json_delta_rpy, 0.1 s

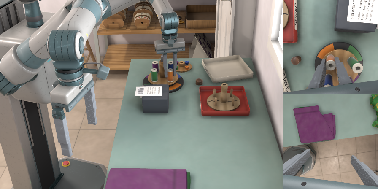R 515 -506 366, 0 0 -100, 0 -100 0, 128. L 477 358 73, 0 0 -100, -87 -50 0, 27. Base. Camera 1014 -1248 1031, -33 78 -53, 93 36 -5

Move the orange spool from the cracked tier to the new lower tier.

{"left": {"grip": 0.35}}
